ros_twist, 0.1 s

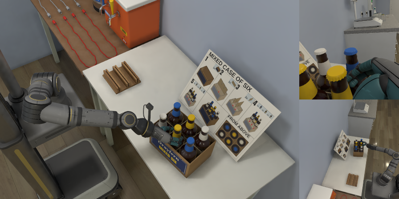R 401 -459 179, 80 3 -60, 4 -100 0, 43, tips 13 11 105, 18 67 105, 4 67 105. Base. Camera -23 -908 1204, 33 50 -80, 84 -55 0

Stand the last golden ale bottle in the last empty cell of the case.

twist: {linear: {x: -0.039, y: -0.003, z: 0.073}, angular: {x: 0.00, y: 0.00, z: 0.00}}
gripper: {position: 0.045}
thumb: {thumb_x: -0.002, thumb_y: -0.011, thumb_z: 0.000}
index: {index_x: 0.000, index_y: 0.000, index_z: 0.000}
middle: {middle_x: 0.000, middle_y: 0.009, middle_z: 0.000}
cmd_vel: {linear: {x: 0.000, y: 0.000}, angular: {z: 0.00}}
